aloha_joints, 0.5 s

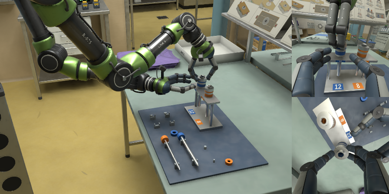R joints -11 26 87 -32 -82 -135, 669 -179 187, 6 -5 -100, -78 62 -8, 29, tips 0 -23 145, 12 23 146, -12 23 146. L joints -33 9 71 107 -31 -20, 620 -158 163, 93 -38 -1, -38 -93 0, 45, tips 0 32 145, 12 -30 146, -12 -32 146. Torso joints 739. Base. Camera -81 -1025 735, 43 75 -50, 86 -51 -2
[-0.569, 0.153, 1.236, 1.864, -0.541, -0.343, 0.36, 0.000, 0.032, 0.145, 0.012, -0.030, 0.146, -0.012, -0.032, 0.146, -0.185, 0.449, 1.516, -0.566, -1.422, -2.353, 0.23, 0.000, -0.023, 0.145, 0.012, 0.023, 0.146, -0.012, 0.023, 0.146, 0.739, 0.000, 0.000, 0.000]

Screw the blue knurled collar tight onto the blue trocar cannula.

[-0.572, 0.126, 1.268, 1.860, -0.536, -0.338, 0.36, 0.000, 0.031, 0.145, 0.012, -0.031, 0.147, -0.012, -0.031, 0.147, -0.185, 0.446, 1.507, -0.568, -1.409, -2.347, 0.11, 0.000, -0.003, 0.137, 0.012, 0.008, 0.141, -0.012, 0.004, 0.140, 0.739, 0.000, 0.000, 0.000]
